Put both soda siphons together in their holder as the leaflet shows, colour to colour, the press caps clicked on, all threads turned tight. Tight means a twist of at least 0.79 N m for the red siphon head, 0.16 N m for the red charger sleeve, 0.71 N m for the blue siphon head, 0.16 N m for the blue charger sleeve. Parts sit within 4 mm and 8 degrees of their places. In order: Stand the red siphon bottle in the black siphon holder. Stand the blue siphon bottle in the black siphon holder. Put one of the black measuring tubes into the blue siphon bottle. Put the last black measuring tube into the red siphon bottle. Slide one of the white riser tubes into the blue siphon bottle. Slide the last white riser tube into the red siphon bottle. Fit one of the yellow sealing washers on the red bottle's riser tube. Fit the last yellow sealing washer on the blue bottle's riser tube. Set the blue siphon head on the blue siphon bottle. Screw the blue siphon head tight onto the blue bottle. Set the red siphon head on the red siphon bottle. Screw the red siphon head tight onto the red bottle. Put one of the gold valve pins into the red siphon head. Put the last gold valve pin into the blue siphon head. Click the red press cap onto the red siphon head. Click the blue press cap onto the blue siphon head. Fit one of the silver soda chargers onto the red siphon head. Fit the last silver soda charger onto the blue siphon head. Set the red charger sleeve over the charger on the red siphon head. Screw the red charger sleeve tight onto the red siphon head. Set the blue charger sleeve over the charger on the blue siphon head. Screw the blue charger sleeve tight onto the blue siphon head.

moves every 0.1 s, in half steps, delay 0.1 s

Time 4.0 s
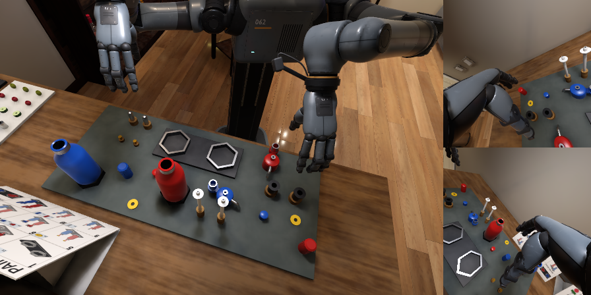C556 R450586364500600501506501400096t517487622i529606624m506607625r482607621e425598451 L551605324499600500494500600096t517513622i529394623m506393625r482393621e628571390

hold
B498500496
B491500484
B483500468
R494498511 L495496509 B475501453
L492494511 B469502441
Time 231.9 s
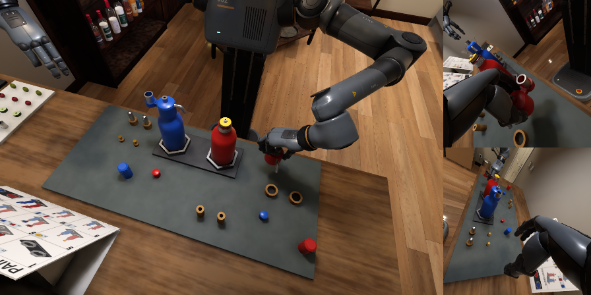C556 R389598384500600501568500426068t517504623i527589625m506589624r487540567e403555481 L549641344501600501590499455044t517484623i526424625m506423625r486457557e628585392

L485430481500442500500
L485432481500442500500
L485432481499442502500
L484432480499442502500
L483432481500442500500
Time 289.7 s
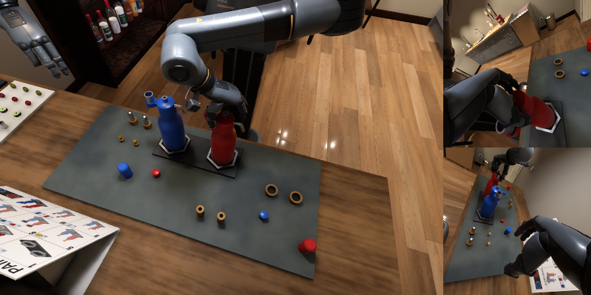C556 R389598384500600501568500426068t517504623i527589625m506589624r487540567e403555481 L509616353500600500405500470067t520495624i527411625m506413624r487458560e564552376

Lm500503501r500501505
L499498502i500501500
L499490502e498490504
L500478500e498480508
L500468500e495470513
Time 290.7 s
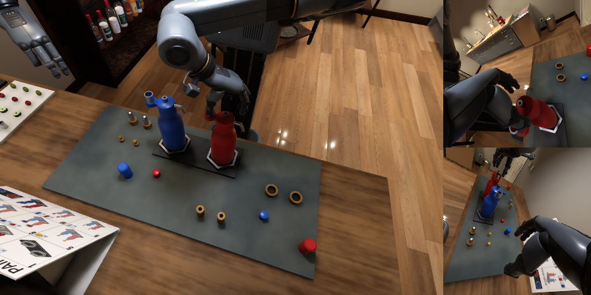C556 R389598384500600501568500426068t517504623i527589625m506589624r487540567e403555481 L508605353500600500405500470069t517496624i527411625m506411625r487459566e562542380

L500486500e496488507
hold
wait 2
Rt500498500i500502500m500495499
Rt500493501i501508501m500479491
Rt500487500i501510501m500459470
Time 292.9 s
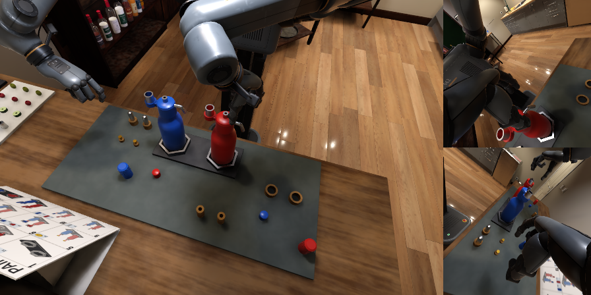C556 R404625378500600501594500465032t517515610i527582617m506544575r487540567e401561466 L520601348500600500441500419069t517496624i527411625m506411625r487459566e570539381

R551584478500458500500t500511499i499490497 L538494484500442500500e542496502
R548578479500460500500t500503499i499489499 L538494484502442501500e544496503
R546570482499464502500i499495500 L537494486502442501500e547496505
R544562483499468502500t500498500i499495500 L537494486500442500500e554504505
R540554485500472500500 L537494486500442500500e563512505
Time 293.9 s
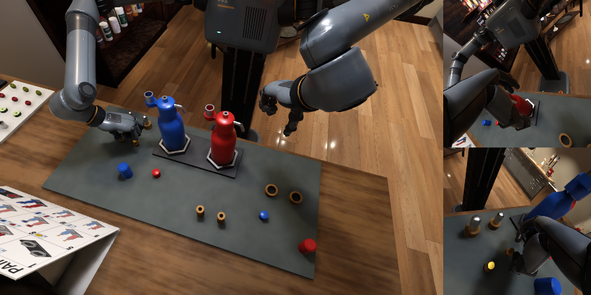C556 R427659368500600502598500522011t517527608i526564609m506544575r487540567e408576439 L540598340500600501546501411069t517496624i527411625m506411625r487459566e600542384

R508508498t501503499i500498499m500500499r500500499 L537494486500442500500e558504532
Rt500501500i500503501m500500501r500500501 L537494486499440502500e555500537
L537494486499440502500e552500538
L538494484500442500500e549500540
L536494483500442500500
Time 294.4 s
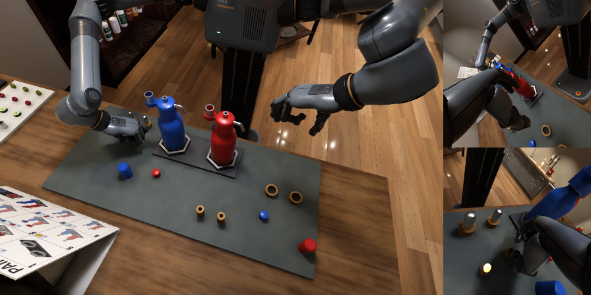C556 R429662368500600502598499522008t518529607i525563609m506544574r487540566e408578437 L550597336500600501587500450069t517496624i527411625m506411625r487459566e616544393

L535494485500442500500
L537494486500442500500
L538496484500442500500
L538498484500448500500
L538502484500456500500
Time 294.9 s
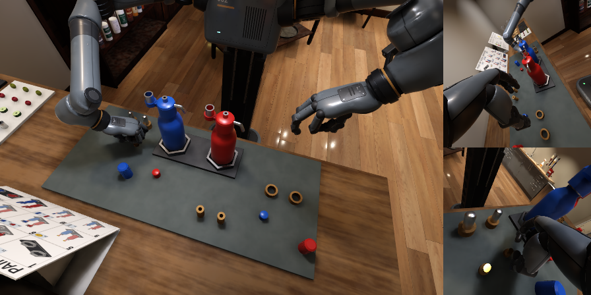C556 R429661368500600501598499522008t517529607i525564609m506544575r487540567e408578437 L560595332500600501600500503069t517496624i527411625m506411625r487459566e628546404

L534508487500472500500
L527514488
L515510493
hold
L500500500
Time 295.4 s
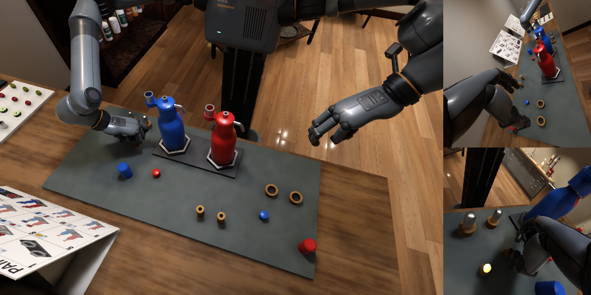C556 R429661368500600501598499522008t517529607i525564609m506544575r487540567e408578437 L568598328500600502597500525069t517496624i527411625m506411625r487459566e632549409

hold
R502502501
R500514500
R500524500
R500526500
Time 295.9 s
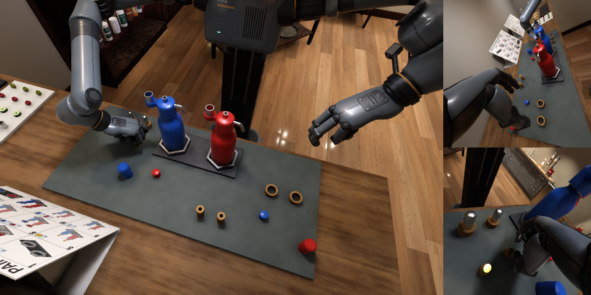C556 R429663368500600501598499522008t517529607i525564609m506544575r487540567e408578437 L568598328500600502597499525069t517496624i527411625m506411625r487459566e632549408

R500520500
R500516500
R500510500
R500504500
hold
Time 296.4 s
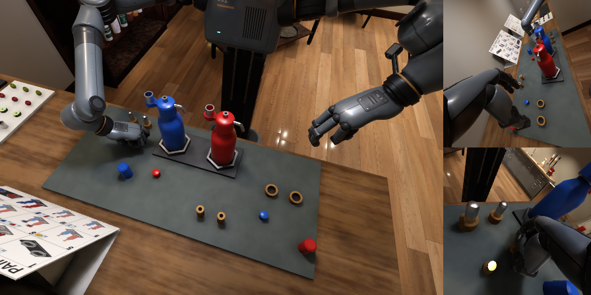C556 R429668368500600502598499522008t517529607i525564609m506544575r487540567e409581436 L568598328500600502597499525069t517496624i527411625m506411625r487459566e632549409

Rt500502500i500497500
Rt500504500i500495500
hold
Ri500495500
R500500500t500502500i500495500
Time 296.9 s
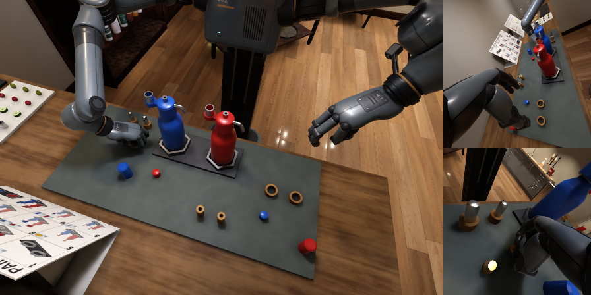C556 R429668368500600501598499522003t517532607i525560609m506544575r487540567e409581436 L568598328500600502597499525069t517496624i527411625m506411625r487459566e632549409

Rt500498500i500499500
Rt500500499i500499498m500500499r500500499
Rt501502499i500498498m500500497r500500497
Rt501505499i500496499
Rm500500497r500500497
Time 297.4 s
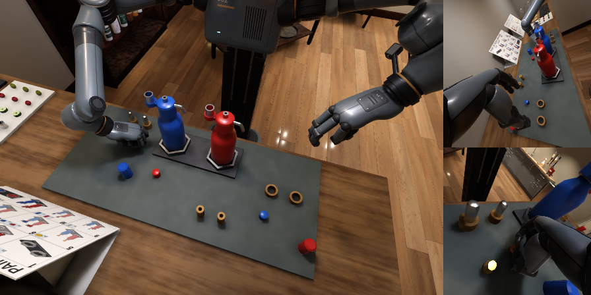C556 R429668368500600501598499522003t517531607i525557608m506544574r487540565e409581436 L568598328500600502597499525069t517496624i527411625m506411625r487459566e632549409

Rm500500497r500500497
Rm500500497r500500497
Ri500496498m500500497r500500497
Rm500500497r500501497
R500492500e498488499
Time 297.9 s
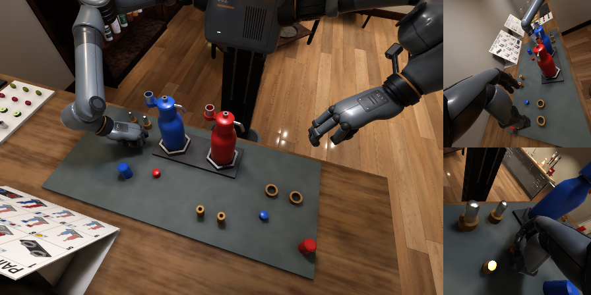C556 R429668368500600501598499522001t517533607i525557609m506544569r487540561e409581436 L568598328500600502597499525069t517496624i527411625m506411625r487459566e632549409

R500484500m500500497
R500480500
R499482502
R500482500
R500482500
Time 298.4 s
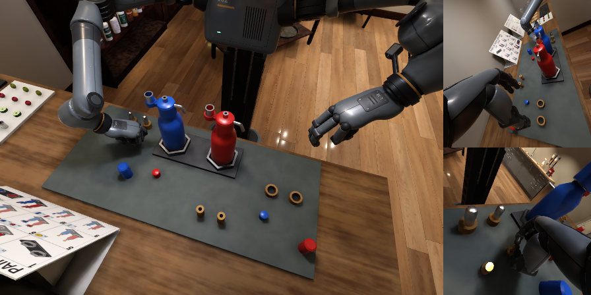C556 R429664368500600501598499522001t517533607i525556609m506544565r487541559e409578437 L568598328500600502597499525069t517496624i527411625m506411625r487459566e632549409

R500482500
R500482500
hold
hold
hold
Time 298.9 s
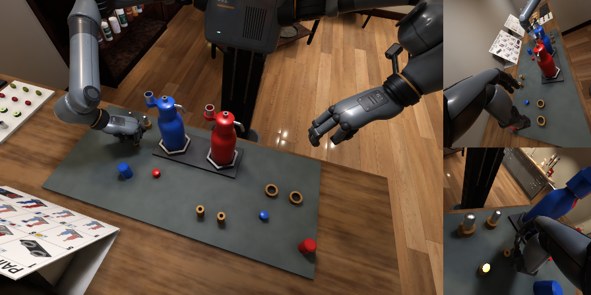C556 R429660367500600501598500522001t517533607i525556609m506544565r487541559e408577438 L568598328500600502597499525069t517496624i527411625m506411625r487459566e632549408

hold
hold
R502484496500508500500
R504468493500520500500
R505450487500530500500
R507440483500538500500e491462525
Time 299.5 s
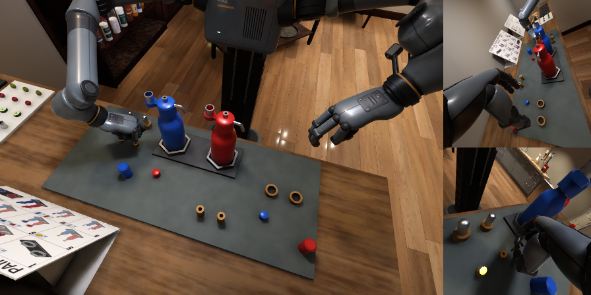C556 R429656366500600502599500512001t517533607i525556609m506544565r487541559e407575439 L568598328500600502597499525069t517496624i527411625m506411625r487459566e632549409

R508426477500548500500e491454529
R507416474500554500500e491454534
R510410474501558498500e493452537
R510410474501558498500
R508408473501558498500
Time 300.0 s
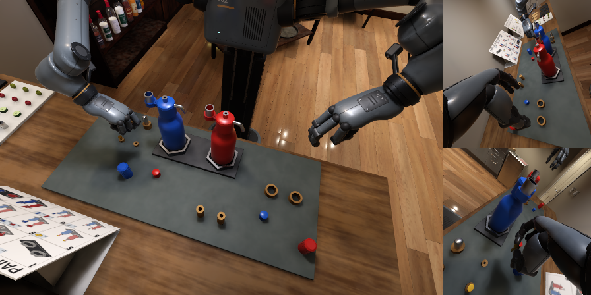C556 R432634359501600502593500464001t517533607i525556609m506544565r487541559e405564447 L568598328500600502597499525069t517496624i527411625m506411625r487459566e632549408

R507410474501558498500
R510408474501560498500
R514410474500560500500
R526414473500558500500e511458517
R541422475501558498500e516456509
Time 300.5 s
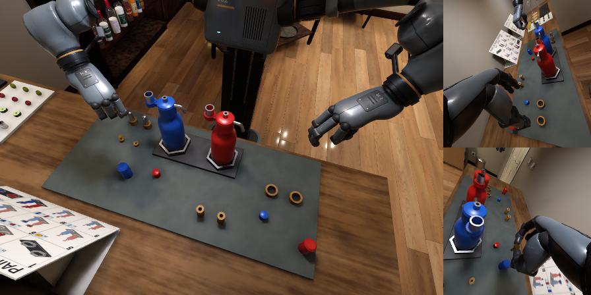C556 R435607351502600502556501417001t517533607i525556609m506544565r487541559e406551456 L568598328500600502597499525069t517496624i527411625m506411625r487459566e632549408

R563438477499558497500e519458499
R580458482498554499500e522460489
R596478487500534500500e525468475
R608492491e527476463
R610500492e530480457
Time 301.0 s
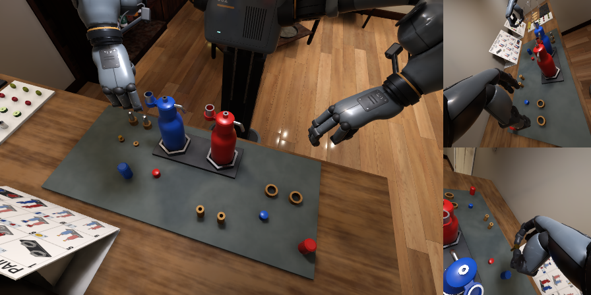C556 R455597347503600501522501403001t517533607i525556609m506544565r487541559e411542454 L568598328500600502597499525069t517496624i527411625m506411625r487459566e632549408

R609500493e534480455
R608500498e536480456
R606502501e537480457
R596506507e536484463
R584508514t500504498i500497499r500501499e532486470
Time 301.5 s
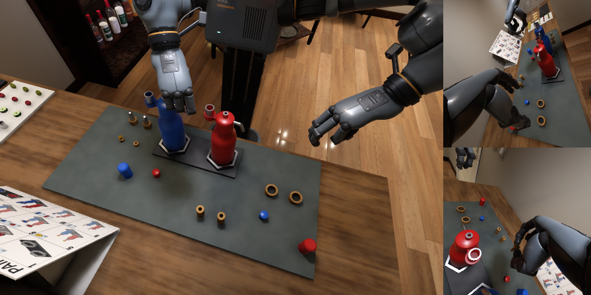C556 R484598345502600501522501403001t517533607i525556609m506544565r487541559e421537441 L568598328500600502597499525069t517496624i527411625m506411625r487459566e632549408

R572510519
R562508520
R552510522
R543508521
R532506517
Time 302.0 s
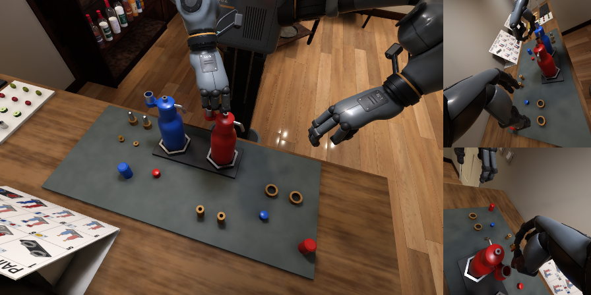C556 R502600350502600501522501402001t516533607i525557609m506544565r487542558e428534435 L568598328500600502597499525069t517496624i527411625m506411625r487459566e632549408

R523506512
R512504507
hold
hold
hold
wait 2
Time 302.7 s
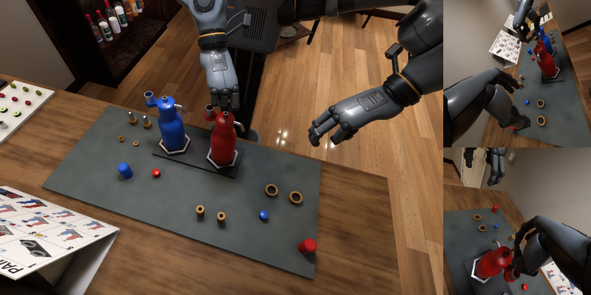C556 R506601352503600501522500403001t516533607i525557609m506544565r487542558e430533433 L568598328500600502597499525069t517496624i527411625m506411625r487459566e632549408

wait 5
R499508502
R499516502
R499520502
R499518502e504500497
R500514500
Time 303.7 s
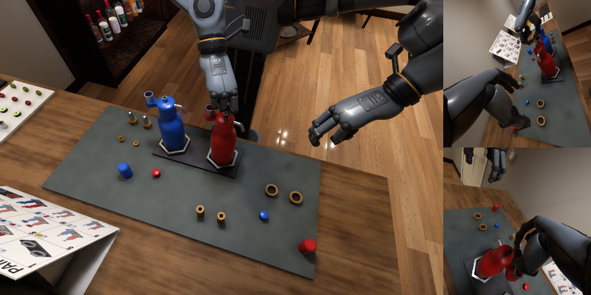C556 R506605353503600501522500403001t516533607i525557609m506544565r487542558e430534433 L568598328500600502597499525069t517496624i527411625m506411625r487459566e632549408

R502508501
R500506500
R498506499
R499504497
R499504497
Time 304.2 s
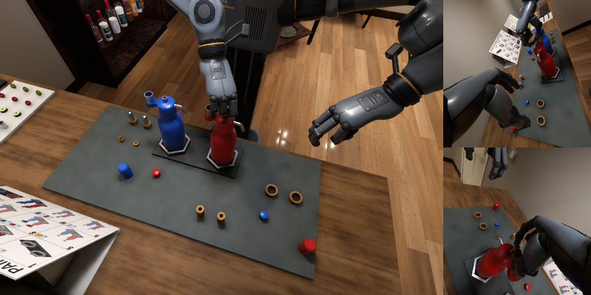C556 R506607352503600501522500403001t516533607i525557609m506544565r487542558e430535432 L568598328500600502597499525069t517496624i527411625m506411625r487459566e632549409

hold
R500504500t502503499i500496497
hold
R499502502
hold
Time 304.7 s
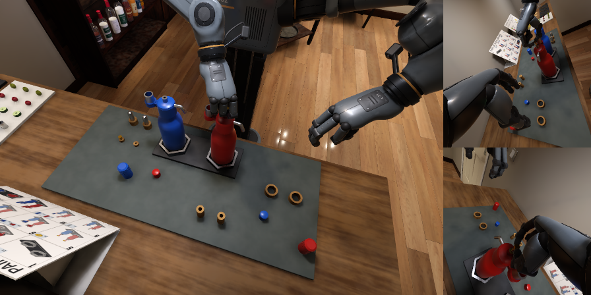C556 R505608352503600501522500403001t517533607i525556608m506544565r487542558e430535432 L568598328500600502597499525069t517496624i527411625m506411625r487459566e632549409

hold
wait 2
R500492500
R500486500
R502480501
R502478501
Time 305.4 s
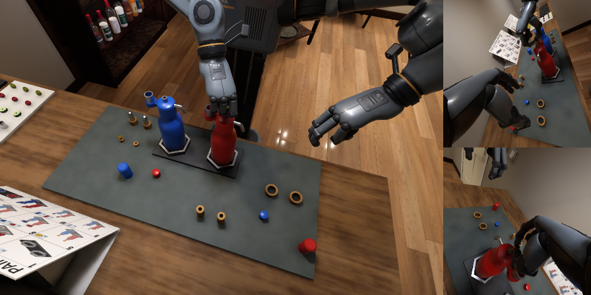C556 R505606352503600501522500403001t517533607i525556608m506544565r487542558e430535432 L568598328500600502597499525069t517496624i527411625m506411625r487459566e632549409

R500480500
R499484502
R500490500
hold
hold
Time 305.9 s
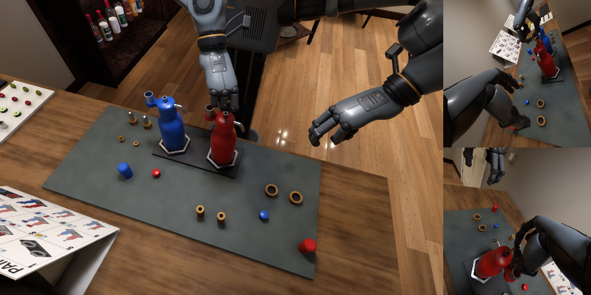C556 R506602352503600501522500403001t517533607i525556608m506544565r487542558e430533433 L568598328500600502597499525069t517496624i527411625m506411625r487459566e632549409

hold
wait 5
R498506504
R497512505
R498516504
R499518502
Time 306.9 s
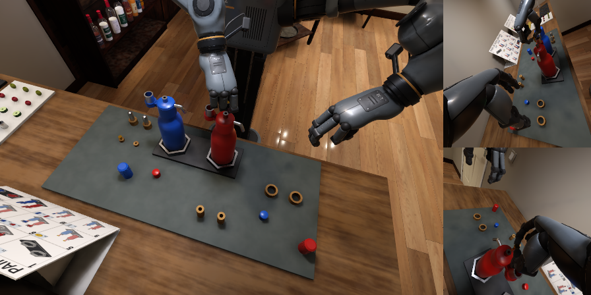C556 R505604353503600501522500403001t517533607i525556608m506544565r487542558e430534433 L568598328500600502597499525069t517496624i527411625m506411625r487459566e632549409

R499514502
R500510500
R500506500
R498506499i500497499
R499504497
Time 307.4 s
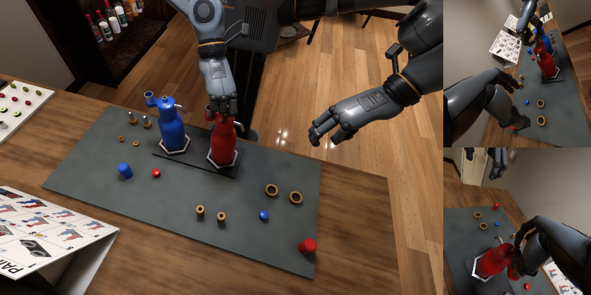C556 R505607353503600501522500403001t517533607i525556608m506544565r487542558e429535432 L568598328500600502597499525069t517496624i527411625m506411625r487459566e632549409

R499504497
hold
R500504500e504496500
hold
hold
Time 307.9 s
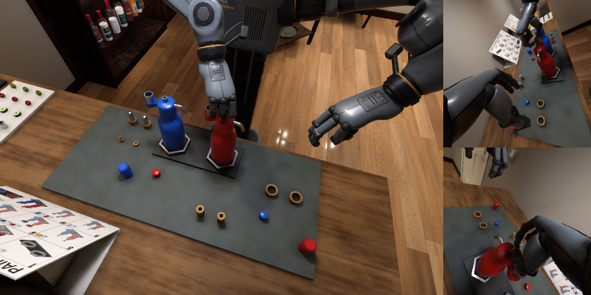C556 R505608352503600501522501403001t517533607i525557609m506544565r487542558e430535432 L568598328500600502597499525069t517496624i527411625m506411625r487459566e632549409

R499500502
hold
hold
R500500500
hold
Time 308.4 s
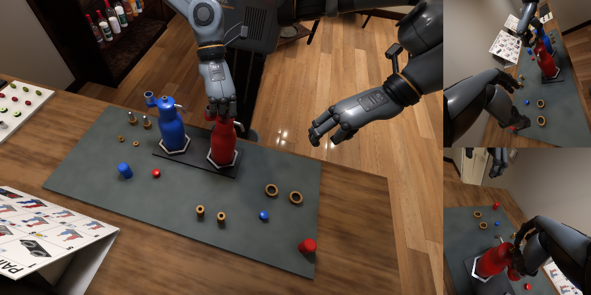C556 R505608352503600501522500403001t517533607i525557609m506544565r487542558e430535432 L568598328500600502597499525069t517496624i527411625m506411625r487459566e632549409

R500504500
R500510500
R500512500
R499510502
hold
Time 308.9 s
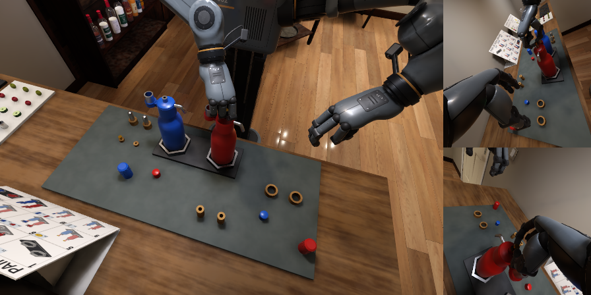C556 R505610352503600501522500403001t517533607i525557609m506544565r487542558e430536431 L568598328500600502597499525069t517496624i527411625m506411625r487459566e632549409

hold
hold
R500500500t501502499i500498499
Rt500500499i500499500
Rt500499500i500501500
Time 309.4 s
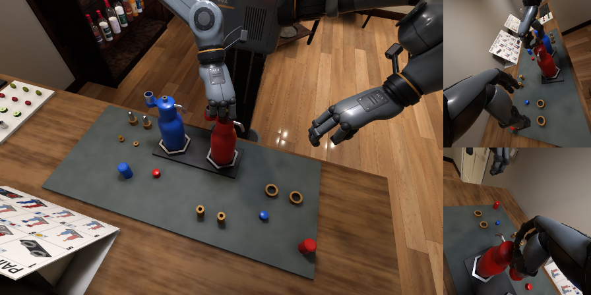C556 R505610353503600501522500403001t517533607i525557609m506544565r487542558e429536431 L568598328500600502597499525069t517496624i527411625m506411625r487459566e632549409

Rt500498500i500502500
Rt500498500i500503500
Rt500497500i500503500
Rt500497500i500506500m500500504r500499503
Rt500499501m500500506r500499505
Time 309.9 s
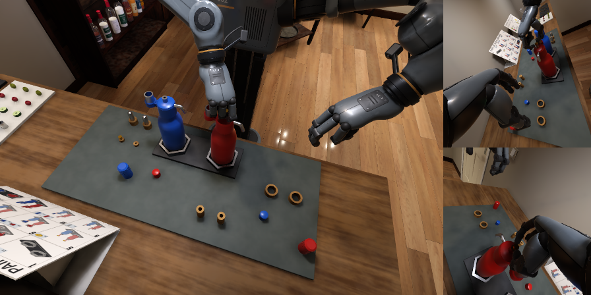C556 R505610353503600501522500403006t517529607i525560609m506544565r487542558e429536431 L568598328500600502597499525069t517496624i527411625m506411625r487459566e632549409

Ri500503500m500499507r500499505
Rm500500506r500499505
R500494500r500499504
R500486500
R500476500m500500501r500500502
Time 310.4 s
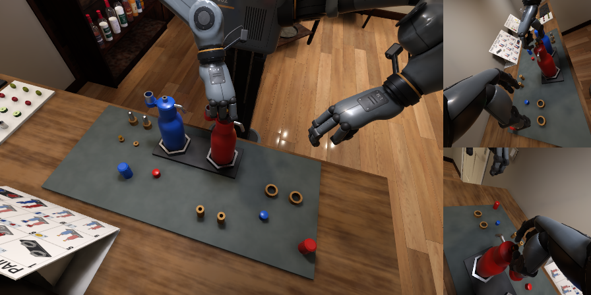C556 R505609352503600501522500403009t517529608i526564609m506544574r487540565e429536431 L568598328500600502597499525069t517496624i527411625m506411625r487459566e632549409

R500470500m500500501
R502470501
R501472503
R499480502
hold
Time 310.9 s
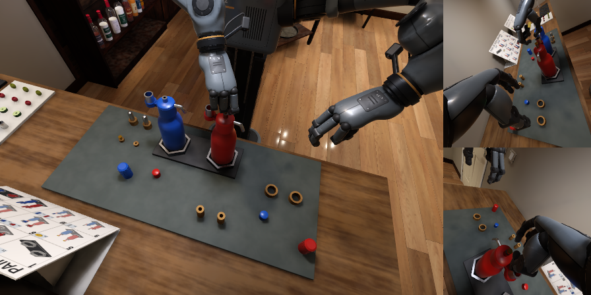C556 R505602353503600501522500403009t517529608i526564609m506544575r487540567e429534433 L568598328500600502597499525069t517496624i527411625m506411625r487459566e632549409

hold
hold
R472462505e487486527
R444426510e470482554
R424422518e460492565
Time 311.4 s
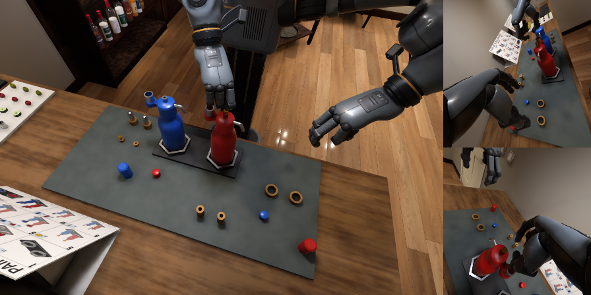C556 R501596353503600501522500403009t517529608i526564609m506544575r487540567e428532436 L568598328500600502597499525069t517496624i527411625m506411625r487459566e632549409

R411440522e456506565
R400460520e453514565
R394478519
R392494518
R393506521
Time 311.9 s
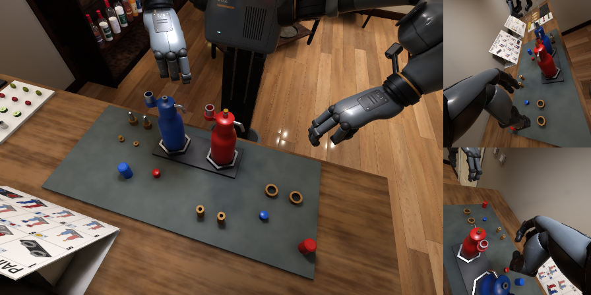C556 R476584358503600501522500403009t517529608i526564609m506544575r487540567e416534454 L568598328500600502597499525069t517496624i527411625m506411625r487459566e632549408

R397522521502490501500
R403540520502480501500e472534551
R412560516501476503500e478532540
R424576513501474503500e482532529
R436588513499472502500e486530517
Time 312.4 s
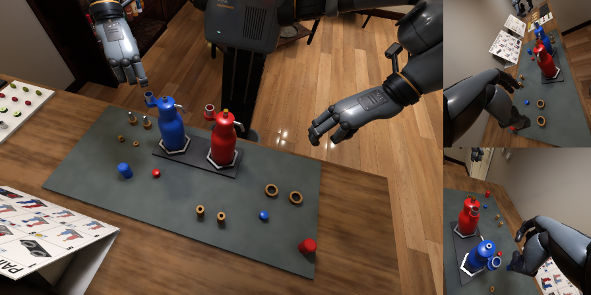C556 R450595364503600502536500407009t517529608i526564609m506544575r487540567e407544469 L568597328500600502597499525069t517496624i527411625m506411625r487459566e632549408

R442592510499470502500
R444594510499470502500
R446594511499472502500
R446596511499472502500
R446596511500472500500
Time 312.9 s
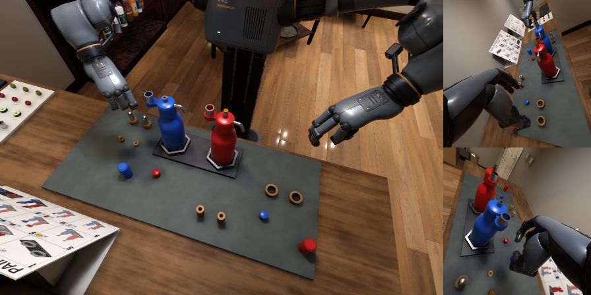C556 R434620367502600501560500420009t517529608i526564609m506544575r487540567e404552470 L568598328500600501597499525069t517496624i527411625m506411625r487459566e632549409

R447592510499472502500e495522472
R448588508499472502500e497522469
R454582509499474502500
R458576509499478502500
R464566508499480502500
